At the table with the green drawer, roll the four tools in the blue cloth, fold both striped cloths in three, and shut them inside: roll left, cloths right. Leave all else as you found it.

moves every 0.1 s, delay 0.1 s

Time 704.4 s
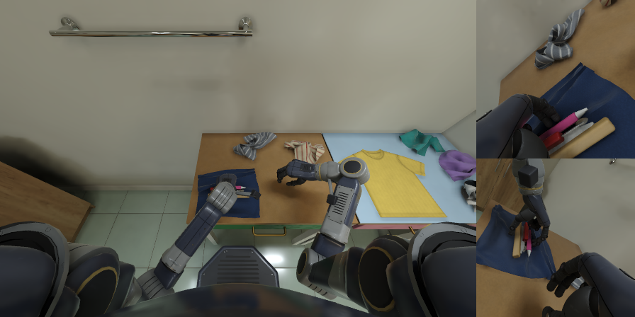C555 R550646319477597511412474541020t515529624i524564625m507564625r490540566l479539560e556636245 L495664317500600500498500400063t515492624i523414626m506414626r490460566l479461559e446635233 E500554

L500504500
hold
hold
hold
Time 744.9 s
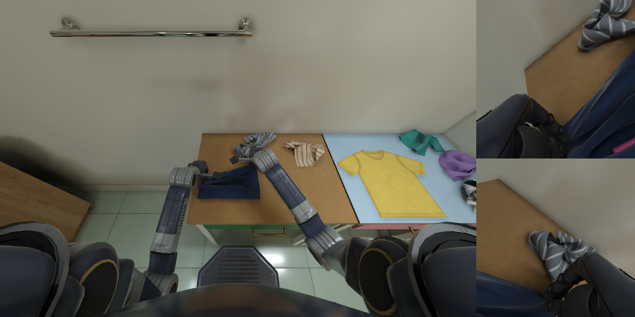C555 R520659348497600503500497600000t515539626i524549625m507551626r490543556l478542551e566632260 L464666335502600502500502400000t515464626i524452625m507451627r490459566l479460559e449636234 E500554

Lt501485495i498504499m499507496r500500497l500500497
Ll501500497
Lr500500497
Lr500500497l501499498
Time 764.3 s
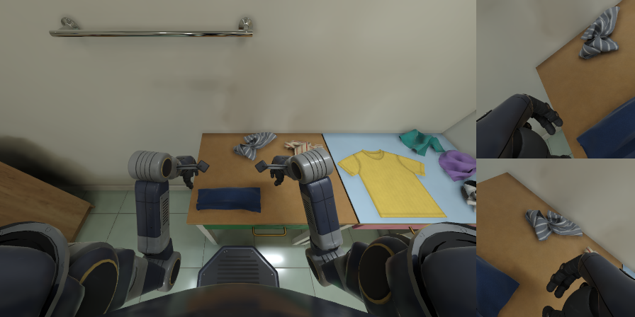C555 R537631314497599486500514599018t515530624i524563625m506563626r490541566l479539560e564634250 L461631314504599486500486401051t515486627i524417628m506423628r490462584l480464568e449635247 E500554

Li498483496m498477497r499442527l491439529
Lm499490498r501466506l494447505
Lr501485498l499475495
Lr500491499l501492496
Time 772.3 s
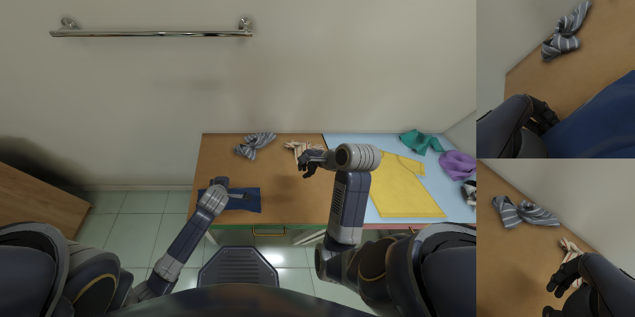C555 R564631322496599489499511599018t515530624i524563625m506563626r490541566l479539560e569634249 L489664315500600500500500400047t515488624i521425625m504426626r487428622l472430609e445634227 E500554

L500489499t500492499i500504499
L500488499t500493499i500505499m500502499r500501500l500501500
L499488500m500502500l500502500
L499488502t500497500i500503500m500503500l500503500
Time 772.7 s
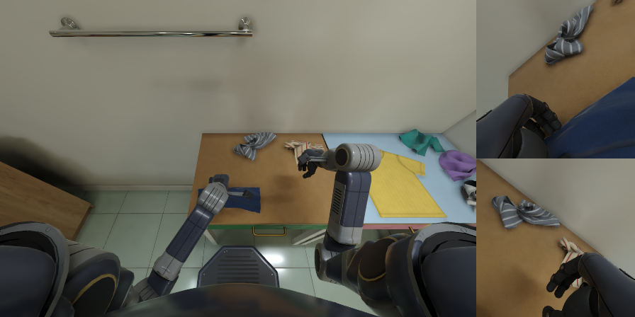C555 R564631322496599489499511599018t515530624i524563625m506563626r490541566l479539560e569634249 L489661315500600500500500400037t515480624i521429625m504428625r487429622l472430609e445635228 E500554

L499488504r500501500
L498488505t500500501i500500501r500502500l500498500
L498489504t500500501i500498501r500506500l500501500
L499492503i500500501r500501500l500497500
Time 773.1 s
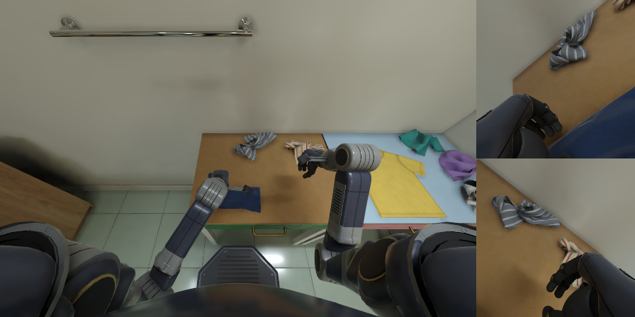C555 R564631322496599489499511599018t515530624i524563625m506563626r490541566l479539560e569634249 L488655316500600500500500400030t515477624i521432625m504431625r487430622l472432609e446635232 E500554

Lt500498500i500501500
L499499499t500494499i500504499m500502500
Lt500498500i500501500m500501500
Lt500503500i500496500m500497500r500496500l500496500
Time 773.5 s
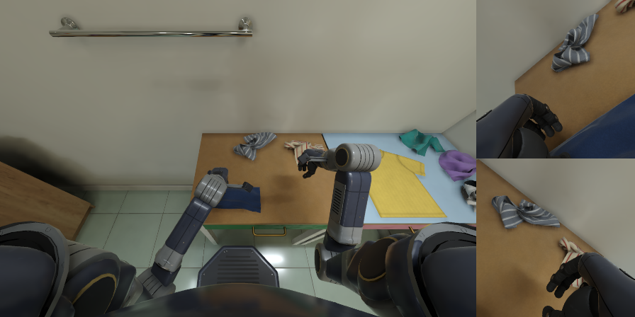C555 R564631322496599489499511599018t515530624i524563625m506563626r490541566l479539560e569634249 L488653318500600500500500400028t515475624i521432625m504432625r487431622l472429609e447636234 E500554

L500500499t500513500i500487500m500487500r500488500l500488500
Lt500519500i500481500m500481500r501486500l501484500
L500500499r500486500
Lm500492500
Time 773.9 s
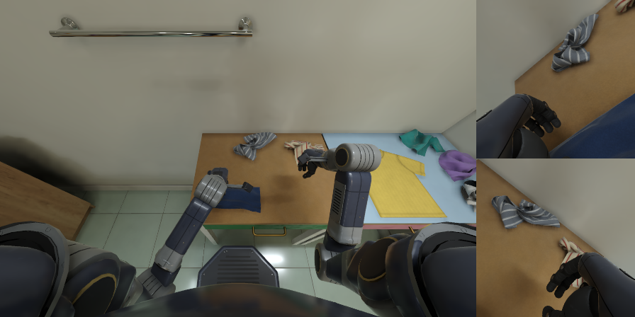C555 R564631322496599489499511599018t515530624i524563625m506563626r490541566l479539560e569634249 L488653318500600500500500400050t515485624i521421625m504420625r487421622l472418610e447635234 E500554

Ll500499500
Ll500499500
Ll500498500
hold
L500501499l500499500
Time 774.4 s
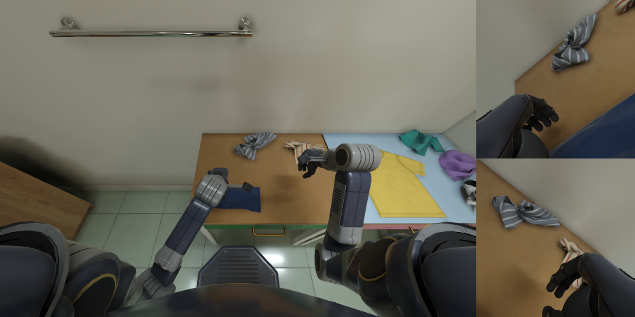C555 R564631322496599489499511599018t515530624i524563625m506563626r490541566l479539560e569634249 L488653318500600500500500400066t515494624i521413625m504413625r487413622l473411609e446635234 E500554

L500502498
L500502497
L500502497
L500502498
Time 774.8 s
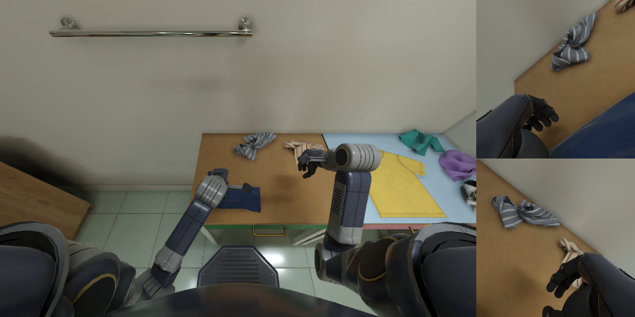C555 R564631322496599489499511599018t515530624i524563625m506563626r490541566l479539560e569634249 L488654317500600500500500400066t515494624i521413625m504413625r487413622l473410609e446635233 E500554

L500502498
L500502497
L500502497
L500502498
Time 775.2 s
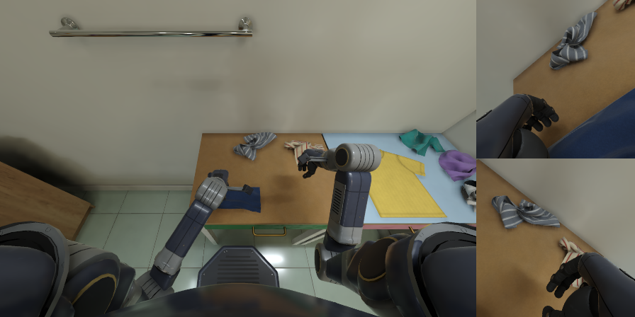C555 R564631322496599489499511599018t515530624i524563625m506563626r490541566l479539560e569634249 L488655316500600500500500400066t515494624i521413625m504413625r487413622l473410609e446635232 E500554

L500503498
L500502498
L500501498
hold
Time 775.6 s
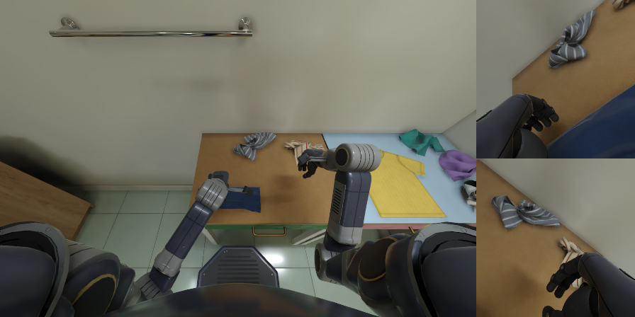C555 R564631322496599489499511599018t515530624i524563625m506563626r490541566l479539560e569634249 L489656316500600500500500400066t515494624i521413625m504413625r487413622l473410609e446635231 E500554

hold
L499502499
L499505499
L500508499
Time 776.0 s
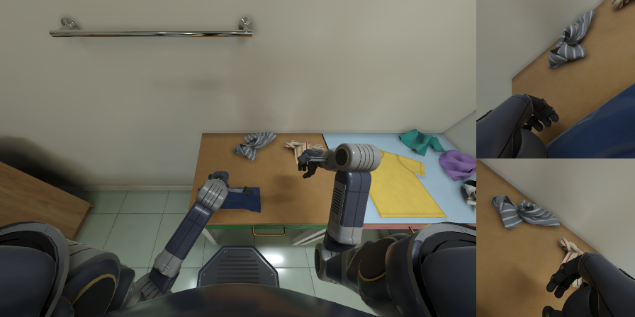C555 R564631322496599489499511599018t515530624i524563625m506563626r490541566l479539560e569634249 L489657316500600500500500400066t515494624i521413625m504413625r487413622l473410609e446635230 E500554

L500510499
L500511499
L499512499501500500500
L499512499
